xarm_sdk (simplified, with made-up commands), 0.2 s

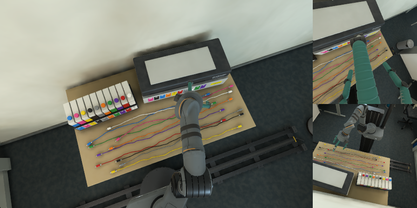R 533 -314 394, 33 -39 -86, 22 -85 47, 128. Base. Camera 316 -45 1303, 26 -8 -96, -32 -95 -1
arm.set_servo_cartesian([532.7, -313.9, 394.0, 151.1, -11.5, 20.8])
arm.set_gripper_position(850)
base.move(0.0, 0.0, 0.0)

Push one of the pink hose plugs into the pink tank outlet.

arm.set_servo_cartesian([565.6, -307.1, 393.0, 145.4, -15.9, 28.7])
base.move(0.0, -0.2, 0.0)
